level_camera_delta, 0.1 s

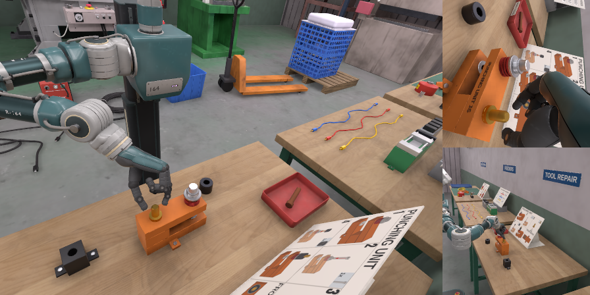R -93 445 345, 21 82 -53, 92 2 39, 18, tips 15 24 124, 15 70 125, 7 44 74, -10 40 66, -21 39 59. Base. Camera 593, 8 61 79, 99 -14 0

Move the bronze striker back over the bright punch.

R499515501500500500501t500499501i500501501m500500500r500500500l500500500 B500500500
